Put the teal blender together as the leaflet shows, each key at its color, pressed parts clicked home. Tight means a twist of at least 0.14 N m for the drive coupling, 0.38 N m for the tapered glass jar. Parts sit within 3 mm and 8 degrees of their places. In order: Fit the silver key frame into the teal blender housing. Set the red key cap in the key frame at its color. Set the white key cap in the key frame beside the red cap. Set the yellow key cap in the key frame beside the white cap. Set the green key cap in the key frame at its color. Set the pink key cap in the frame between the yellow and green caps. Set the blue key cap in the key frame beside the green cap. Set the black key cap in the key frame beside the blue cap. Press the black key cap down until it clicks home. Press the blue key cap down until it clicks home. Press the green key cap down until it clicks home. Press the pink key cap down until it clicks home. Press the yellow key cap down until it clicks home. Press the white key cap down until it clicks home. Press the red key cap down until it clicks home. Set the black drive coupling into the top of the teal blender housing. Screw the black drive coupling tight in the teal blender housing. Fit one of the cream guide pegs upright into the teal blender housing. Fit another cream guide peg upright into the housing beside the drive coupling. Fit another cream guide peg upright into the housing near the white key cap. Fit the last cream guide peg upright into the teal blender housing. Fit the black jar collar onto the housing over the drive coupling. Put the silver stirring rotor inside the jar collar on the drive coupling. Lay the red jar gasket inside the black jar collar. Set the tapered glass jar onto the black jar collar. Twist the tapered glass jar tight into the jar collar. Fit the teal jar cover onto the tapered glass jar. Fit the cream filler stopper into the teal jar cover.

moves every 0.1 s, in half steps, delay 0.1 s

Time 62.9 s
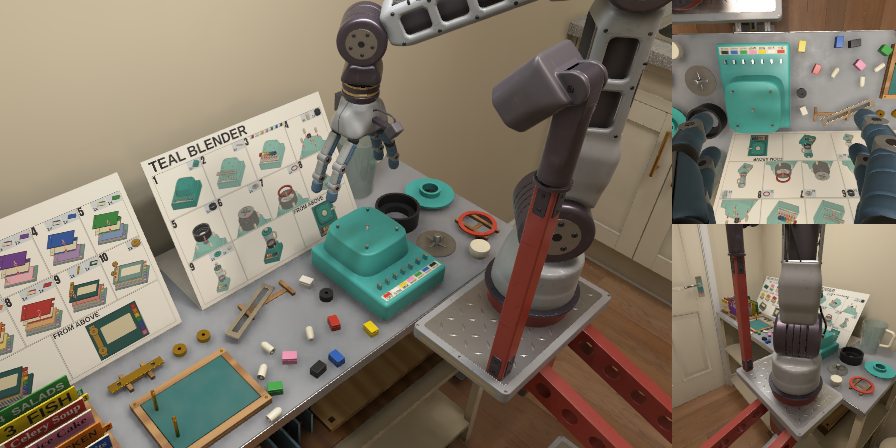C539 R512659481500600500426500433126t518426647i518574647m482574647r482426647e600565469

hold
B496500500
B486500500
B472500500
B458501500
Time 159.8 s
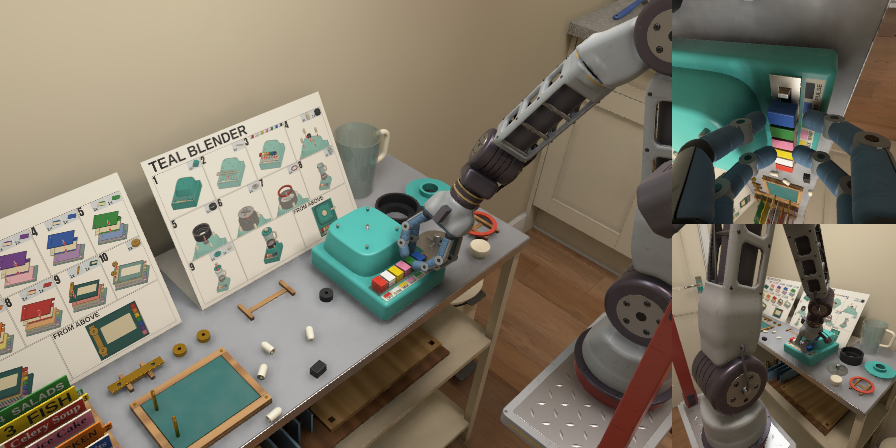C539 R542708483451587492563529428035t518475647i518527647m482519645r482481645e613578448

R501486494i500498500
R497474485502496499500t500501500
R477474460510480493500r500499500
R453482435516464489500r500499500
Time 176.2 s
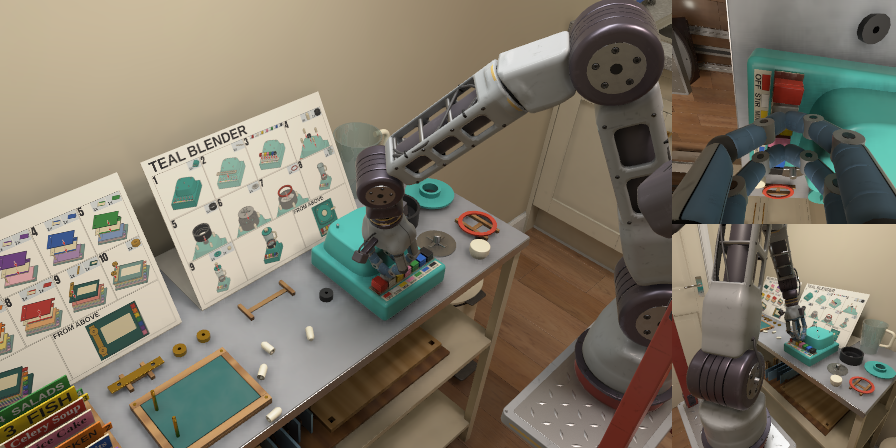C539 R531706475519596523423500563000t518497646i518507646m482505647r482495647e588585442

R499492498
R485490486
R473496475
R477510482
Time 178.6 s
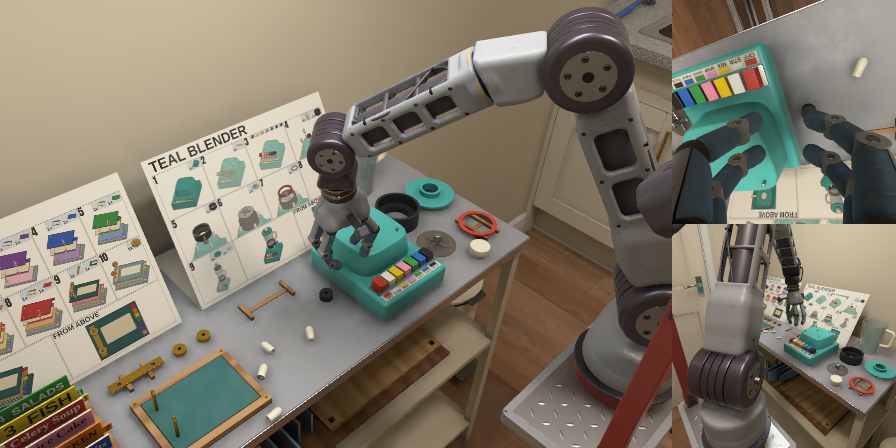C539 R506697473510599511421515440036t518474646i518526647m482526646r482473646e579589444

R463526503486404497500
R468532503487404499500
R474540501487406499500
R478546503488408501500
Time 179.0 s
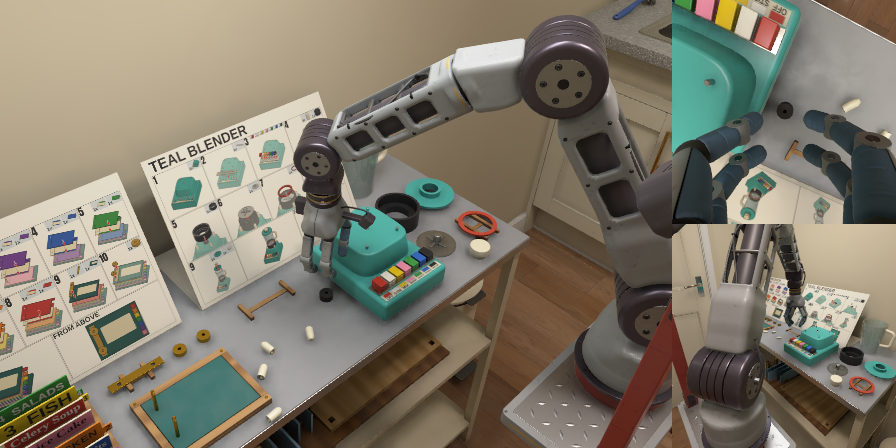C539 R499703473505600506479507402036t518474646i518526647m482526646r482474646e573593447

R482550503490410502500
R491548501491424504500
R496544501493440505500
R497532499497458502500
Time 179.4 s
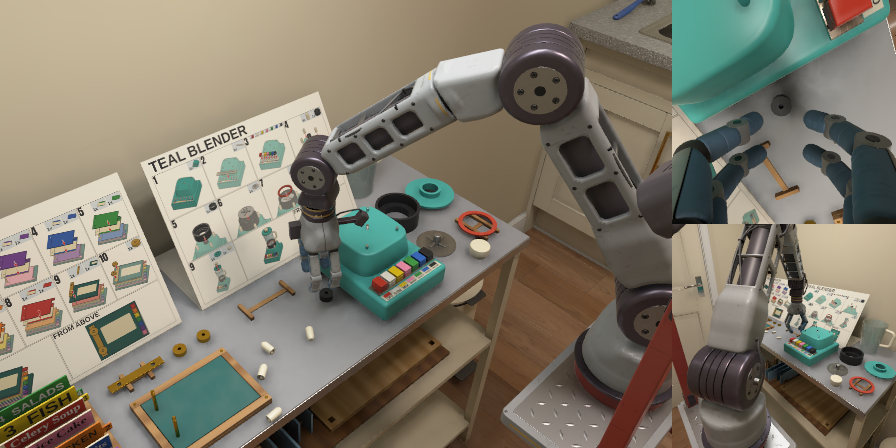C539 R496713473501600501530501405036t518474646i518526647m482526646r482474646e570596449

R500522500498474501500
R500510500
hold
hold
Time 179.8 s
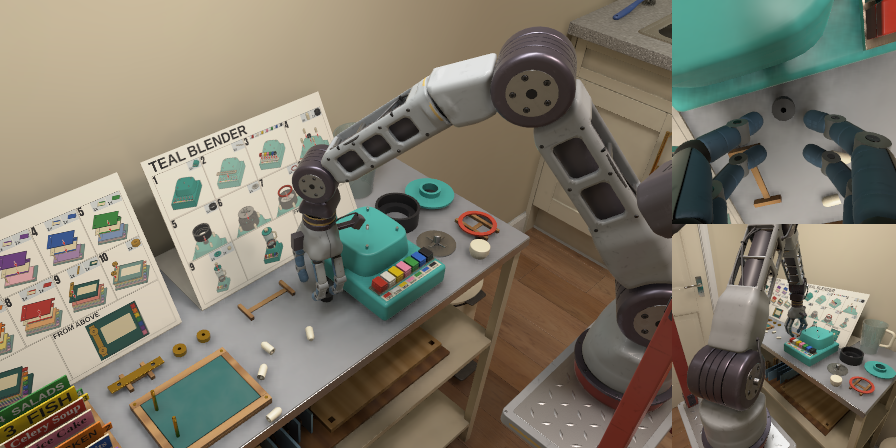C539 R496717473500600500545500411036t518474646i518526647m482526646r482474646e568598450

hold
R500506500
R500514500
R497524499
R497530499
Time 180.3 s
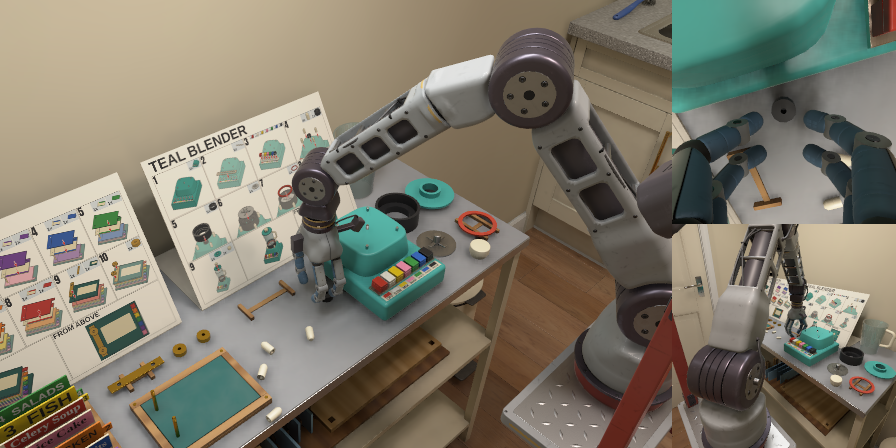C539 R496719473500600500545500411036t518474646i518526647m482526646r482474646e566599451

R500530500
R500524500
R500516500
R500510500
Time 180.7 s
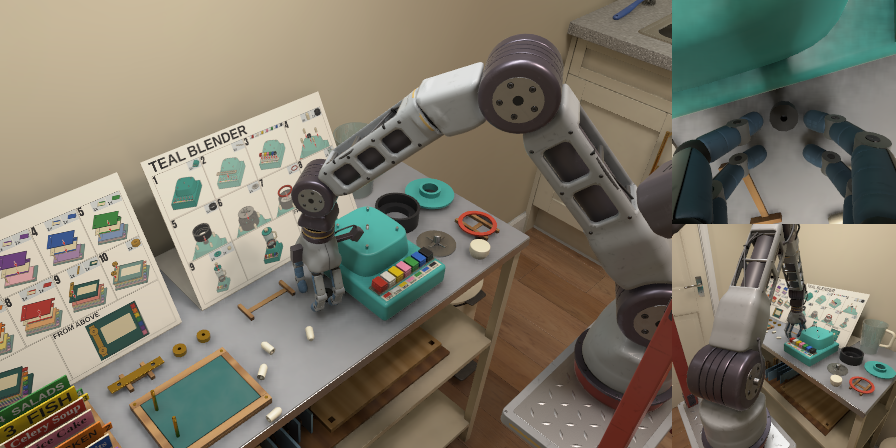C539 R495724473500600500545500411036t518474646i518526647m482526646r482474646e564601451

hold
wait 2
Rt500503500i500497500m500497500r500503500
Rt500505500i500495500m500496500r500504500
Rm500496500r500504500
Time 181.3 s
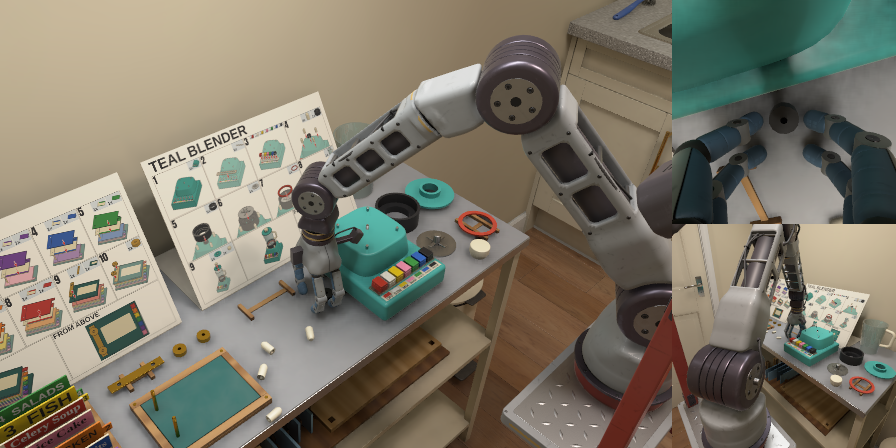C539 R495725473500600500545500411033t518475646i518525647m482525646r482476646e563601451

Rt500505500i500495500m500496500r500504500
Rt500504500i500496500m500496500r500504500
Rt501500500i500499500m500500501r500501500
Rt500506497i500490496m500491497r500509497
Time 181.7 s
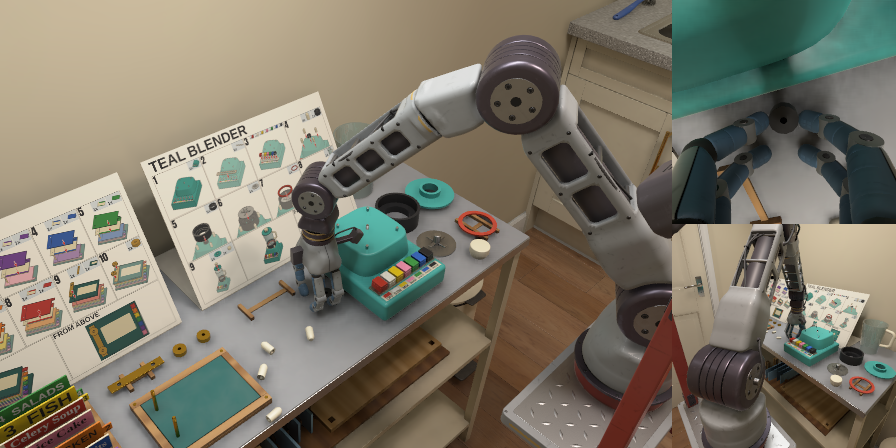C539 R495725473500600500545500411025t518480647i518521647m482520646r482480646e563601451

Rt500513495i500480492m500482493r500518493
Rt500518493i500475489m500477490r500523490
Rr500516493
Rt500517493i500476490m500490496r500509496
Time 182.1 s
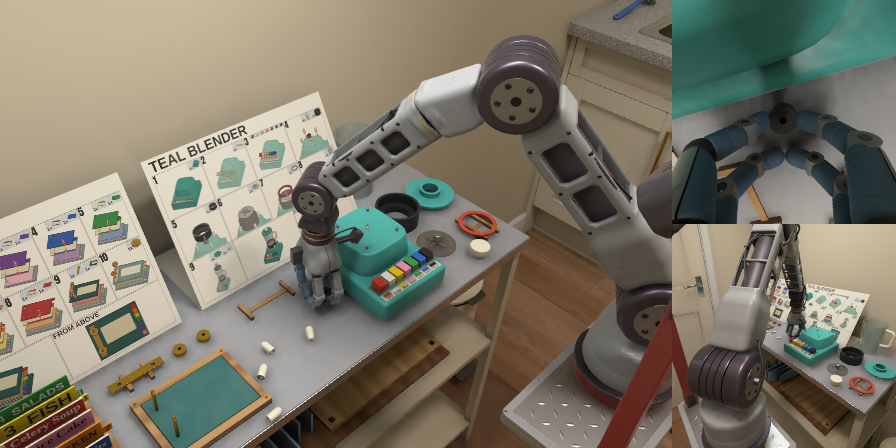C539 R495725473500600500545500411021t519482646i518518646m482506641r482495641e563601451

Rt500515495i500479492m500493498r500506498
Rt500513496i500481494m500496499r500504499
Rt500511496i500483494m500498499r500502499
Rt500509497i500486496m500501501r500500501
R500492500t500506498i500491497m500505502r500495502
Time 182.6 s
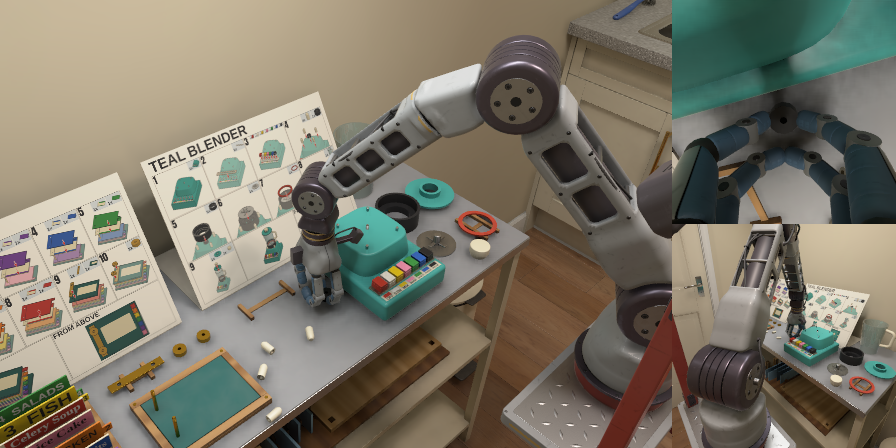C539 R495725473500600500545500411021t519481646i518519646m482507642r482494642e563601451

R500478500500498500500t500505498i500493498m500506502r500493502
R501454502500496500500t500504499i501494498m500507502r500493502
R505426507500494500500t500503499i501495499m500506502r500495502
R512408514500490500500t500506498i501492498m500501500r500500501
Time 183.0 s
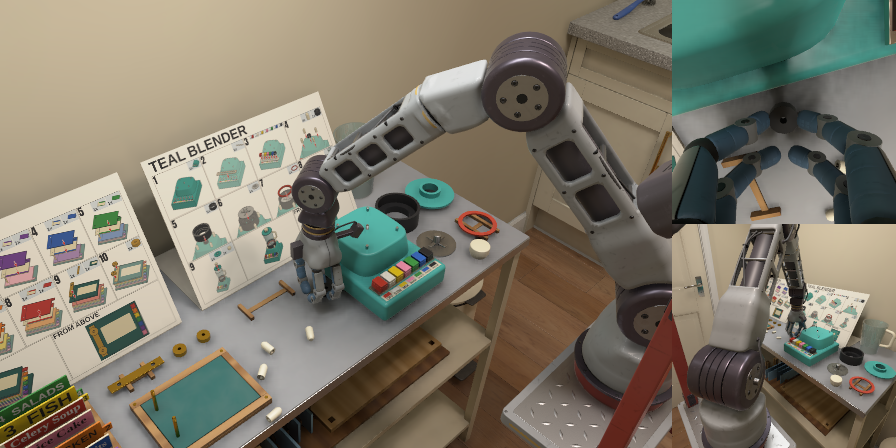C539 R496720473500600500547500412022t519481646i518519647m482512644r482488644e566599451

R520404522500486500500t500508498i501490497m500496499r500504499
R531412534500484500500i501489496
R544420545500482500500i501489497
R553438556499482498500t500506498i501491497m500501500r500499500
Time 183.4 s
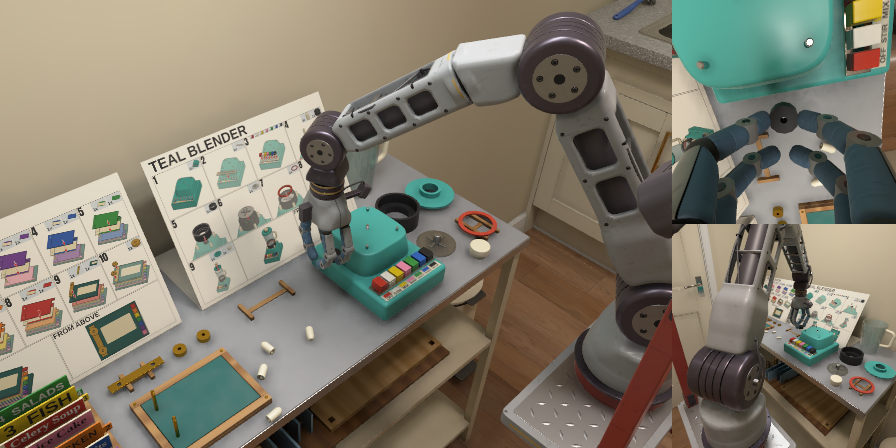C539 R500700478499600500555500416022t519481647i518519647m482512644r482489644e577591450

R559456561499484498500t500505498i501493498m500503501r500497501
R555482559500488500500t500504498i501494498m500504501r500496501
R546506549502490499500t500503499i501495499m500504501r500496501
R531522534i501496499m500503501r500497501
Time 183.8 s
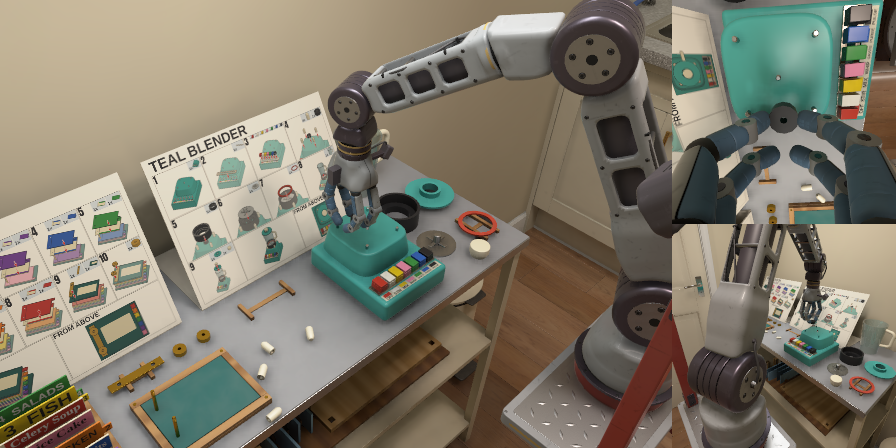C539 R512691491499600499564500423022t519481647i518520647m482513645r482487645e587586452

R517522517500496500500t500506499i501492498m500498500r500501500
R507514507500498500500t499507498i501490497m500495499r500504499
Ri501490497m500496499
Rt500505498i502492498m500500499r500501500
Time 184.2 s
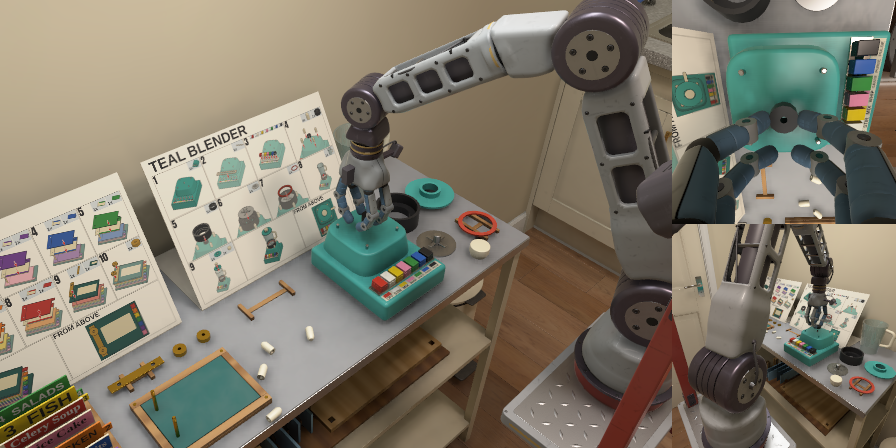C539 R516695495500600500567500426022t519481647i518520647m482513645r482487645e588587454

Rt500504498i502494498m500503500r500498500
Rt500503499i502495499m500504501r500496501
R499502498i502496499m500504502r500496501
R497508499501500497500t500505499i502493498m500500501r500500501
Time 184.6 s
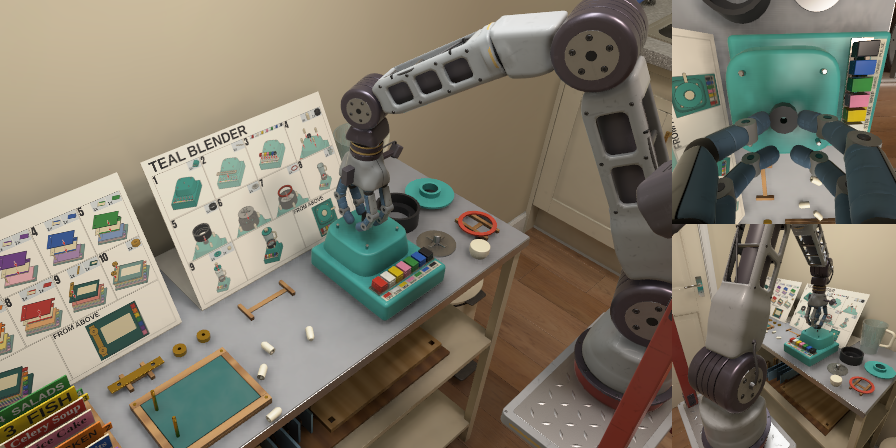C539 R516695495500600500567500426023t518481647i518520647m482514645r482487645e588587454

R497510499502500496500t500506498i501491497m500498499r500502499
R499512498i501492497
R500510500t500504499i502494498m500500499r500500499
R500510500i502495499m500502501r500498501
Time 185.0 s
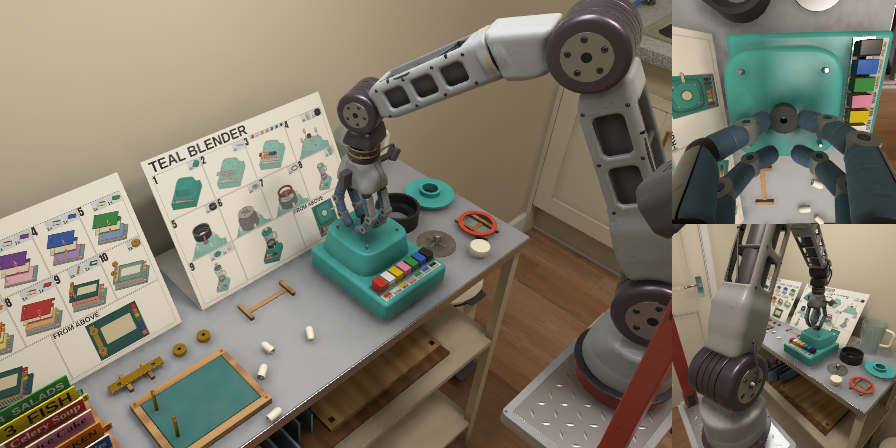C539 R516697495502600501567499426022t518481647i518520647m482514645r482487644e586588455

R500508500i502494499m500501501r500499501
R500508500i502493498
R500506500i502494498
R500504500t500503499i502495498m500501500r500499500
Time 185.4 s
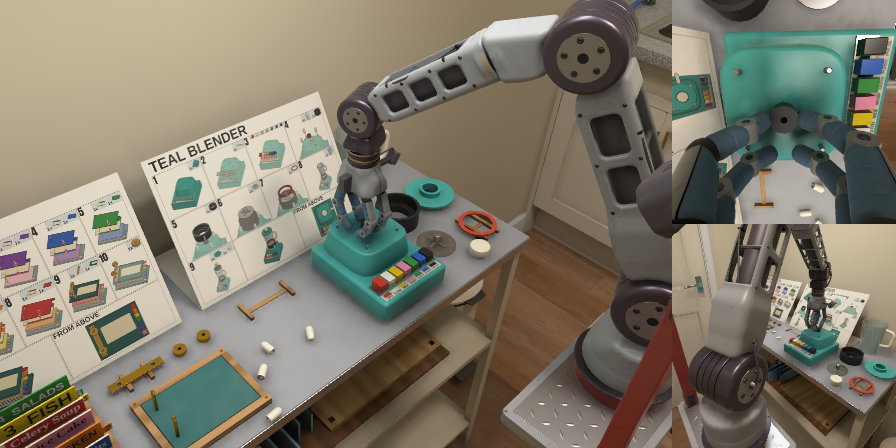C539 R516699495502600501567499426023t518481647i518520647m482515645r482486645e586588455

Ri502496499r500498501
R500502500i501496499m500502501
Rt500502499i501496499
Ri501496499m500502500r500499500
Ri501496499m500501500r500499500
R498500501500512500500t500506498i501491497m500496498r500504498
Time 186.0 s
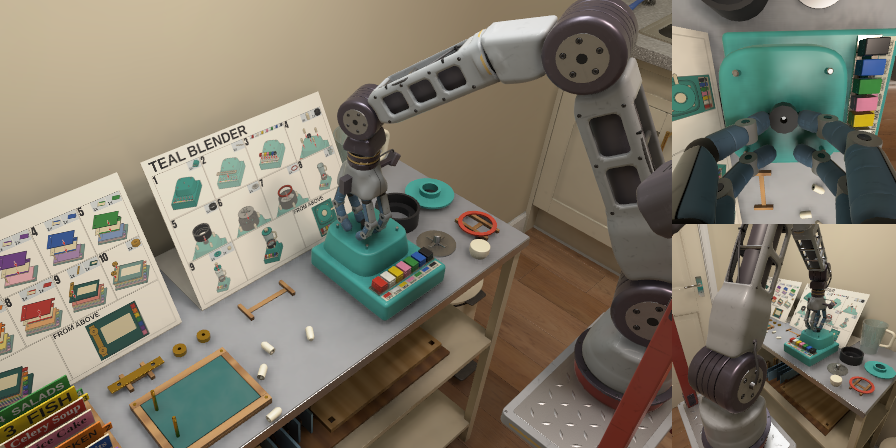C539 R516699495502600501567499426023t518481647i518520647m482517646r482484646e585588455

R496500505500534500500t500509497i501486496m500491497r500509497
R494502509500562500500t500512496i501483494m500487495r500512495
R493500515500592500500i501483494
R495500518500612500500t500510497i501485495m500497499r500503499
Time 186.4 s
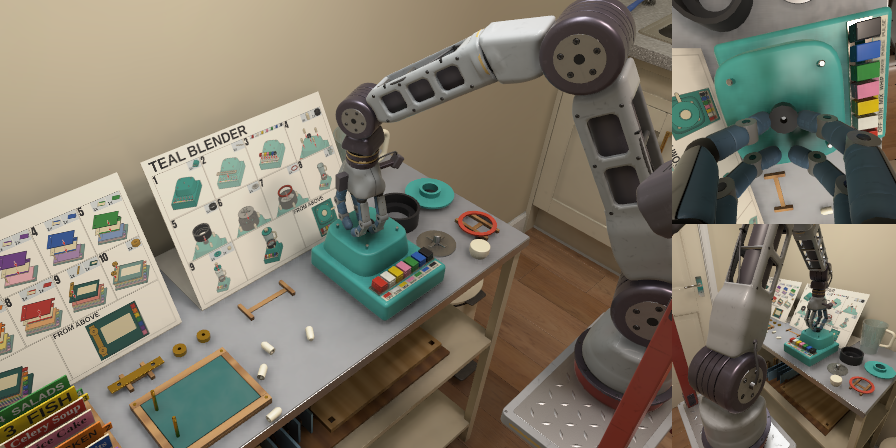C539 R515699497502600500538499408021t518482646i518519647m482507642r482493642e584589457

R499502520500618500500t500508497i501488496m500502501r500498501
R504500519501620502500t500506498i501491497m500505502r500496502
R508500519501620502500t500505498i501493498m500506502r500494502
R513502515498618501500t500504499i501494498m500506502r500494502
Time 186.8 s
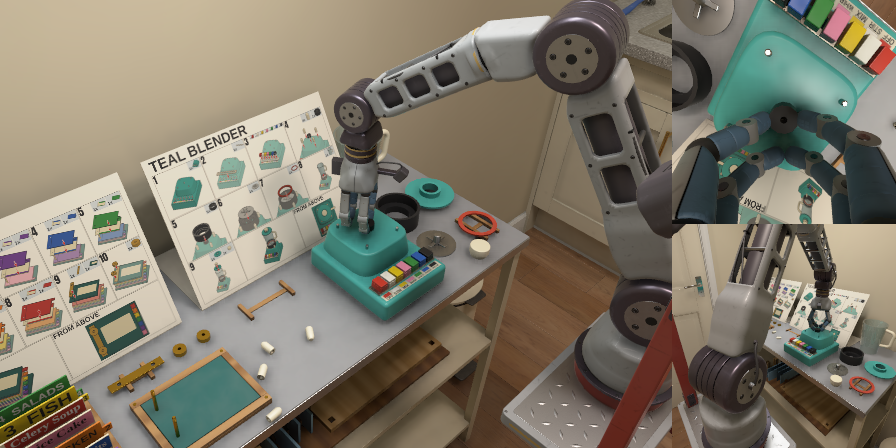C539 R515699500502600499464500407022t518481647i518519647m482509643r482492643e584590458

R515502511498618501500i501494498
R518500509500618500500t500506498i501491497m500499500r500501500
R518500505500620500500t500508497i501488496m500496498r500504498
R520502501500620500500i501487496m500495498r500505498
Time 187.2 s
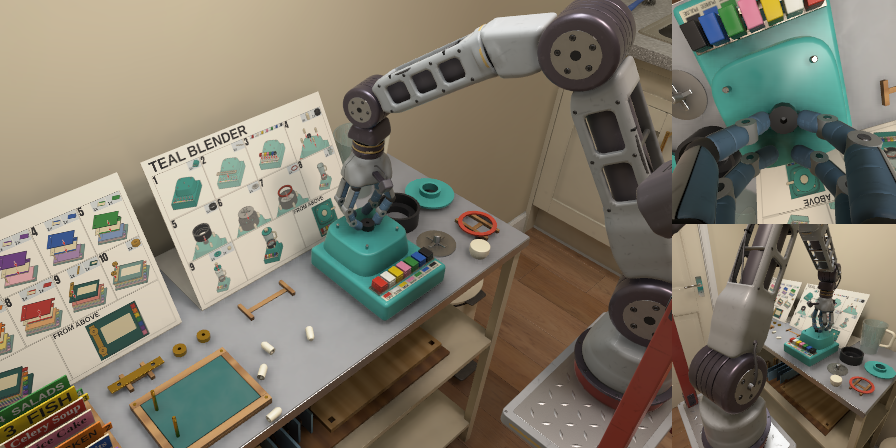C539 R518699503500600498405499468022t518481647i518520647m482514645r482487645e586589459

R519500496500618500500i501488496
R519500492500618500500i501488496
R516500489500618500500i501488496
R511500485500620500500
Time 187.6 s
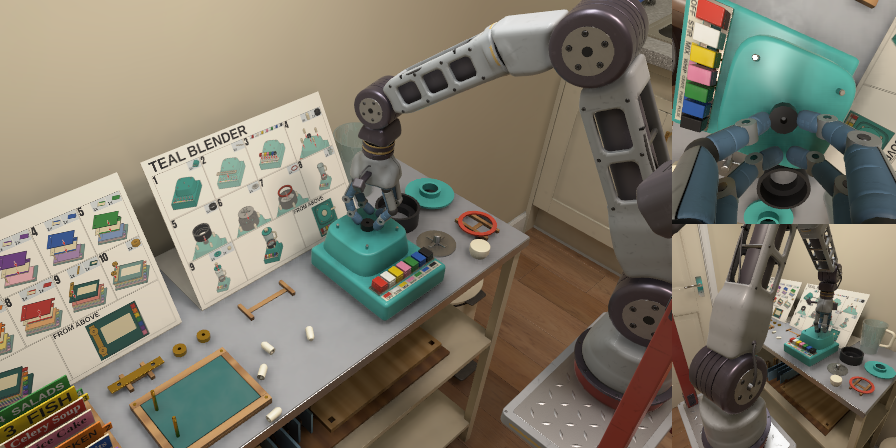C539 R523699502498600499422499562022t518482646i518519647m482509643r482491643e590587457

R509500482500620500500
R506500481500618500500i501489497m500501501r500499501
R501500480500618500500i501489497
R496500481500620500500t501507498i501489497
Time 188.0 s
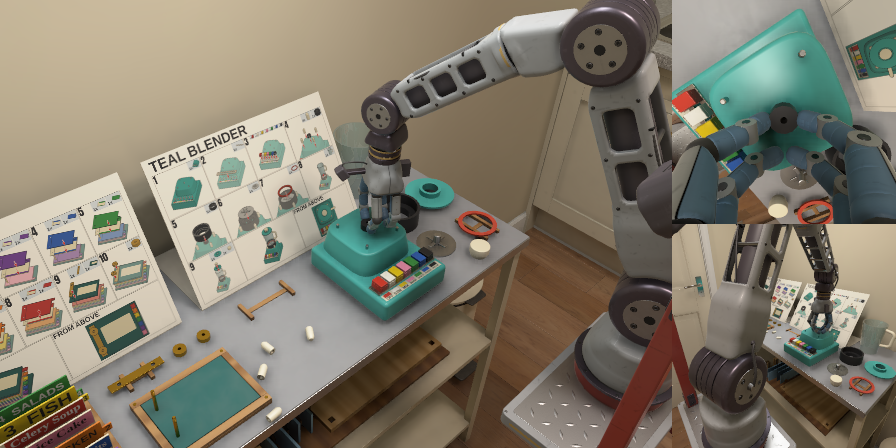C539 R524699499498600501487499599022t518482646i518519647m482509643r482491643e592585455

R492500481500620500500t501506498m500501500r500499500
R489500484500618500500i501490497m500502500r500499500
R485500486500618500500t500505499i501491498m500502501r500498501
R482500491500620500500m500502501r500498501
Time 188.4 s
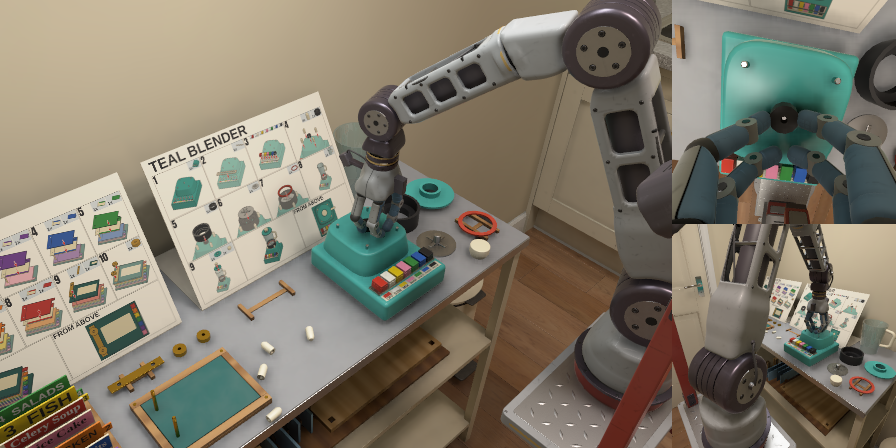C539 R523699495499600502569499573022t519481646i518520647m482511644r482490644e591585454

R481500494500620500500i501491497m500501500r500499500
R483502497501604502500i501492497m500501500r500498500
R486502500501578502500t500504499i501493498m500502501r500497501
R491500501498548501500t500503499i501495498m500503501r500497501
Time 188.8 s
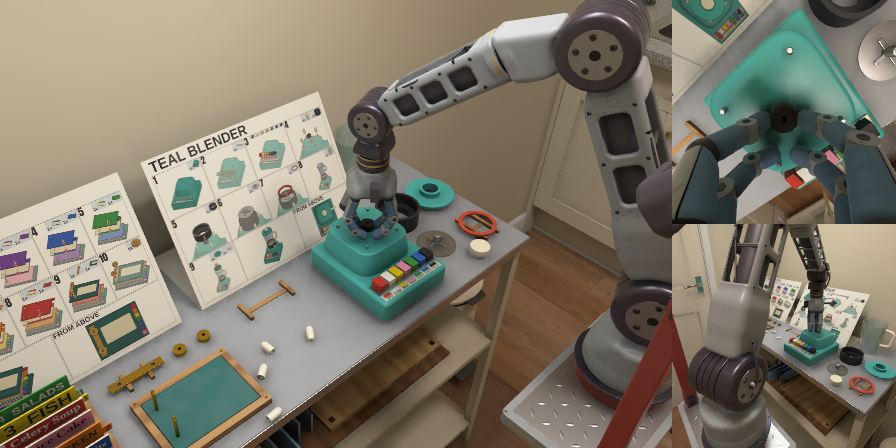C539 R519699494501600502600499490022t518481647i518520647m482513644r482488644e588587454

R496500501498522501500i501494498
Ri501494498
Rt500504499i501492498m500499500r500501500
Rt500505498i501490497m500497499r500502499
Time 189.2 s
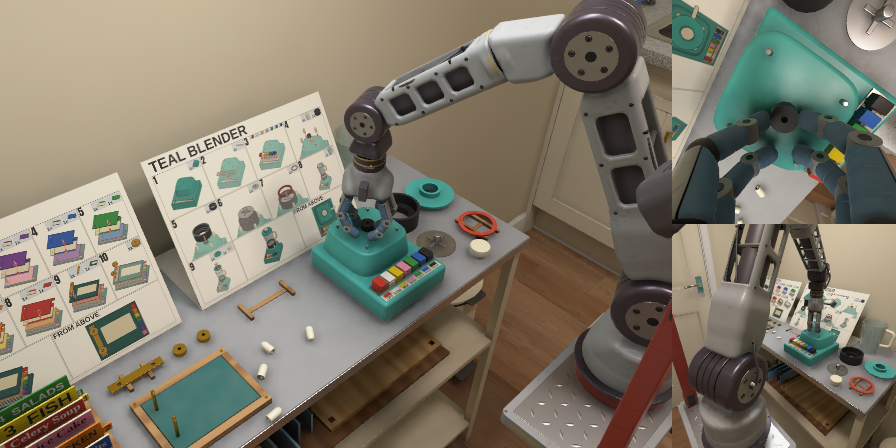C539 R518699494501600501597500475023t518482647i518520647m482515645r482486645e588587454

Rt500502499i501495499m500499500r500501500
Rt500499500i500501500m500501500r500499500
Rm500502500
Rt500499500i500501500m500503500r500498500
Rt500499500i500501500r500498500
Rt500498500i500501500m500503500r500497500
Rt500495500i500505500m500506501r500494501
Ri500504500m500506501r500493501
Ri500502500m500505501r500494501
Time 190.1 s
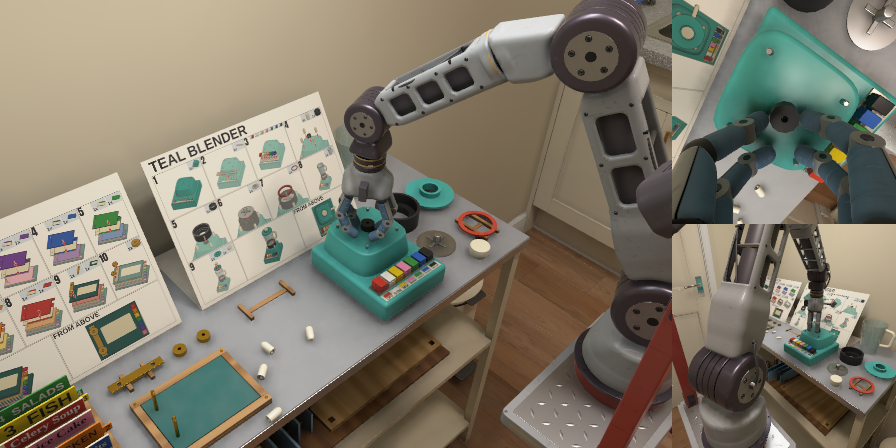C539 R518699494501600501597500475032t518477647i518525647m482520645r482481645e587587454

Ri500499500m500503501r500496501
R503500501500486500500m500502501
R507500500500460500500i500499499
R512500499500430500500m500501500r500499500
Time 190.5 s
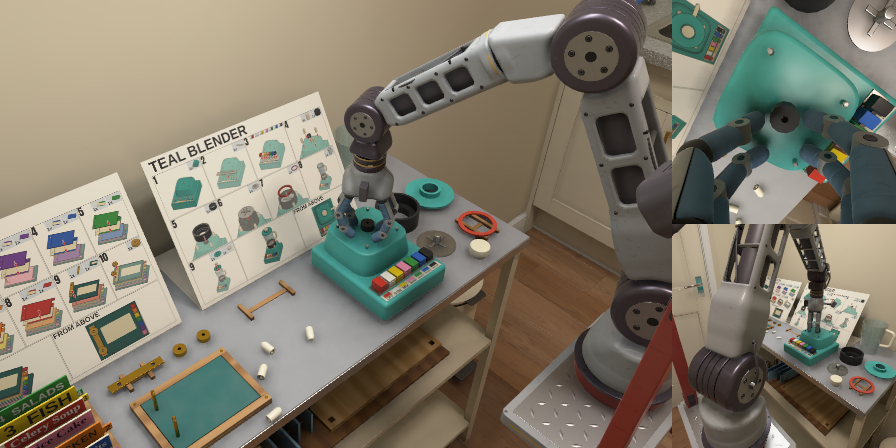C539 R518700494501600501598500479034t518475647i518525647m482523647r482477646e588587454

R516500501500406500500
R518500505502394499500
R517500507502390499500
R514500510500390500500
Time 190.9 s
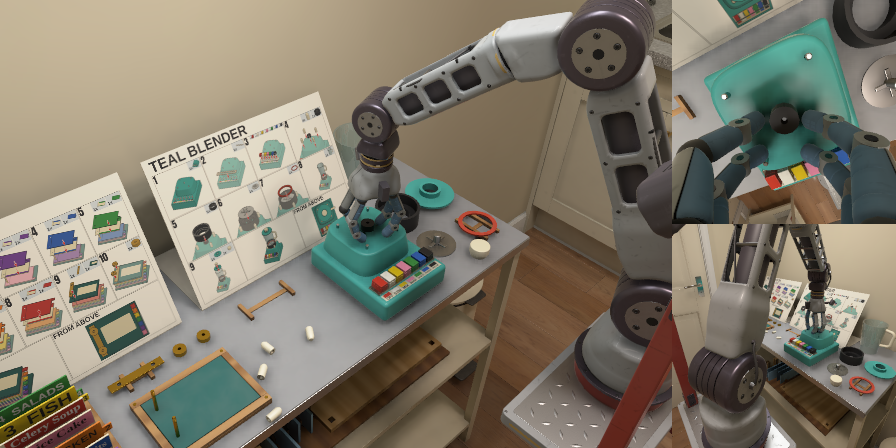C539 R522700494500600502586499550033t518475647i518525646m482524647r482476647e591585453

R512500514500390500500
R509500516500388500500
R505500518500388500500
R503500518500390500500
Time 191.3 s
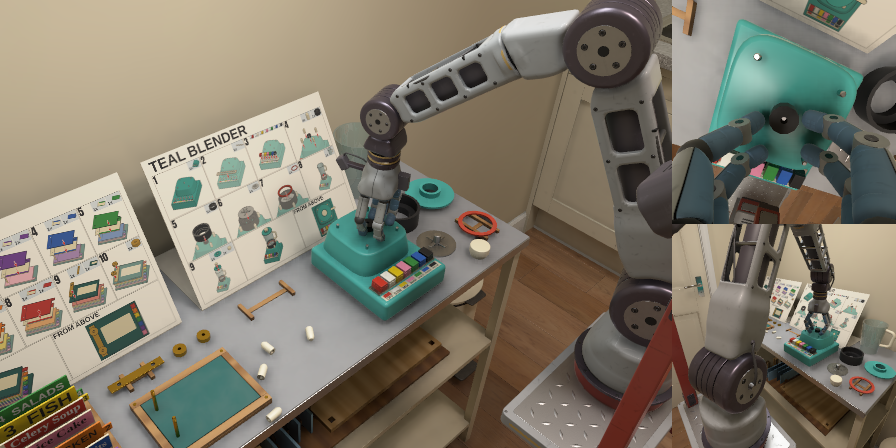C539 R524700497498600501532499595033t518475647i518525646m482524647r482476647e592585454

R498500518500390500500
R494500519500388500500
R491500516502388499500
R489500512502390499500
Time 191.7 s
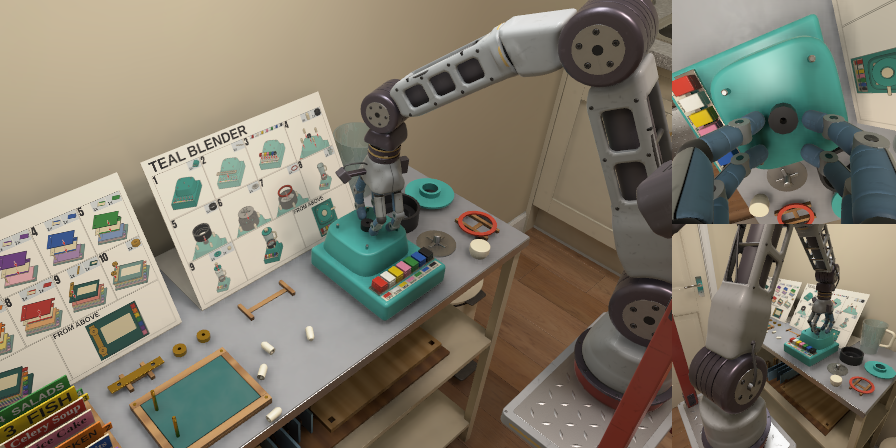C539 R524699501498600500452499588033t518475647i518525646m482524647r482476647e591586457

R485500510500390500500
R484502509499388498500
R482500505500388500500
R481500501500390500500
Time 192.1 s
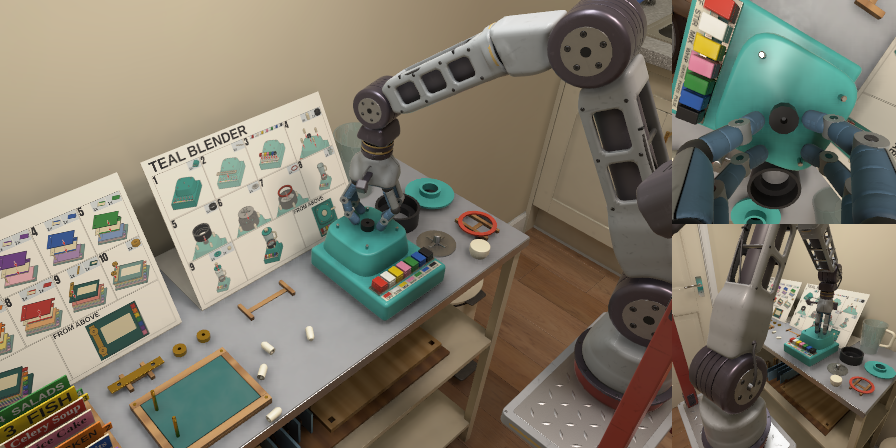C539 R521700503499600498403499524033t518475647i518525646m482524647r482476647e588588459

R481500496500390500500
R483502493500390500500
R485500489500390500500
R488498486500388500500
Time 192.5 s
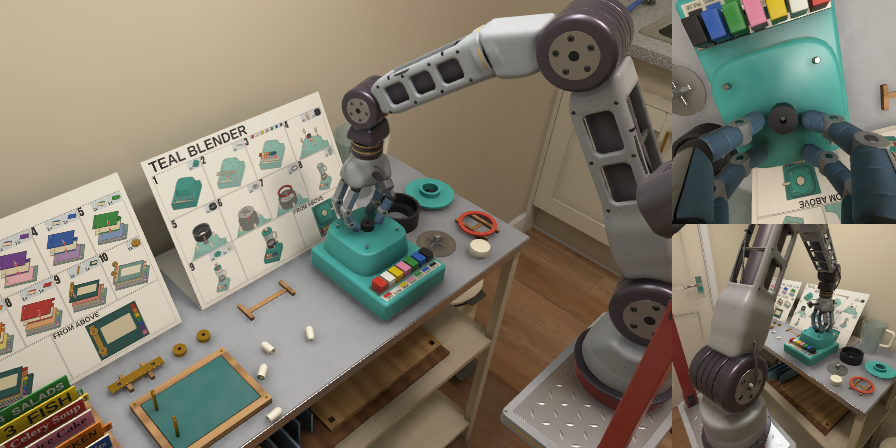C539 R517700502500600498422499437033t518475647i518525646m482524647r482476647e585590459

R491500484500388500500
R493500483500390500500
R497500482500390500500
R500500483500390500500
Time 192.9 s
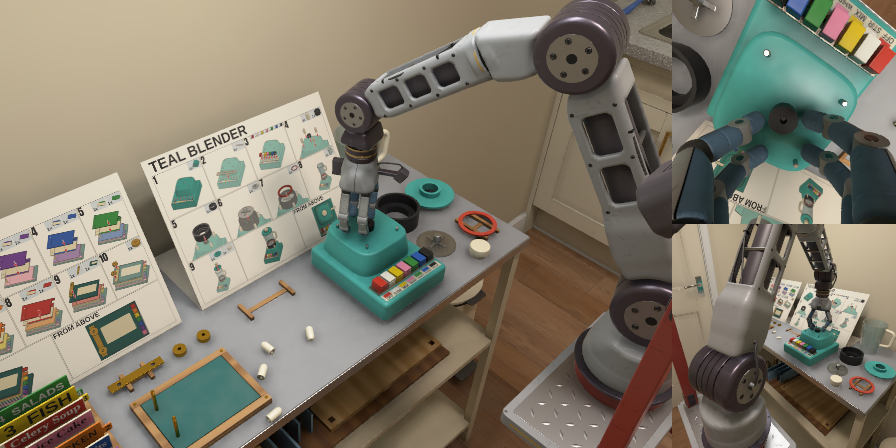C539 R515700499502600499483499401033t518475647i518525646m482524647r482476647e584590458

R505500482500390500500
R506500484500402500500
R508500490500424500500
R505500494500452500500
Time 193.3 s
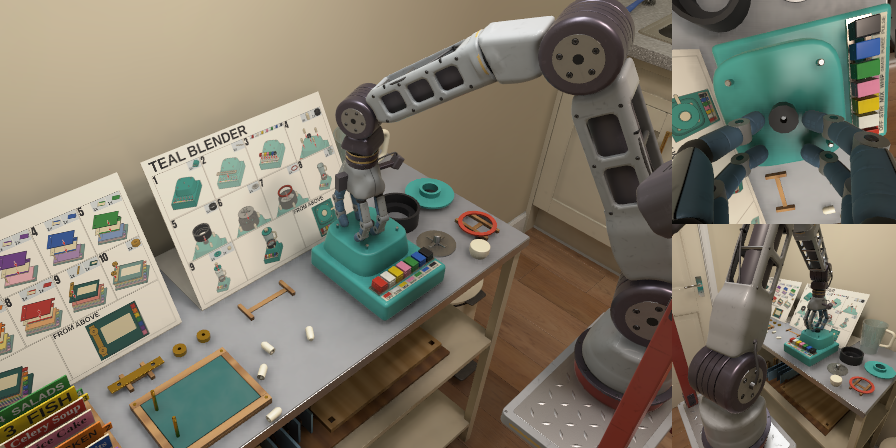C539 R516700495502600500558499419033t518475647i518525646m482524647r482476647e585589456

R503500498500480500500
R500500500
R500500500500500500500
hold
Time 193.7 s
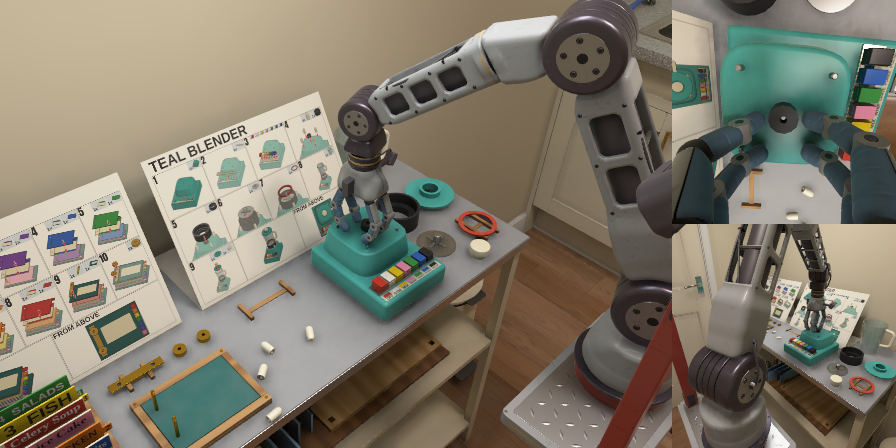C539 R516700495502600501574499433033t518475647i518525646m482524647r482476647e585588455

R498500501500506500500t500504500i500497500m500497500r500503500
R498500504500518500500t500506500i500496500m500495500r500505500
R496500505500536500500t500506500i500496500m500495500r500505500
R494500509500560500500t500504500i500496500m500496500r500504500
